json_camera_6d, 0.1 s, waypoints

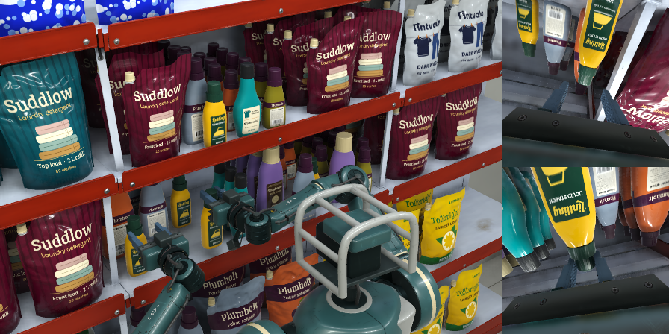R -105 68 1765, -59 -38 72, -81 27 -52, 31. L -258 161 1652, -57 -39 72, -82 27 -50, 62. Base. Camera 2121, 0 -88 -47
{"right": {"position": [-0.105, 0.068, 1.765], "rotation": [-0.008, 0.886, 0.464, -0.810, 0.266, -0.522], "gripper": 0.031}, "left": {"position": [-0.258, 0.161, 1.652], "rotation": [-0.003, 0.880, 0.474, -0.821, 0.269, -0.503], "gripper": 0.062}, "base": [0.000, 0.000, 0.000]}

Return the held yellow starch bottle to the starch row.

{"right": {"position": [-0.125, 0.054, 1.791], "rotation": [-0.009, 0.885, 0.465, -0.811, 0.266, -0.522], "gripper": 0.000}, "left": {"position": [-0.268, 0.154, 1.666], "rotation": [-0.003, 0.880, 0.474, -0.820, 0.270, -0.505], "gripper": 0.062}, "base": [0.000, 0.000, 0.000]}
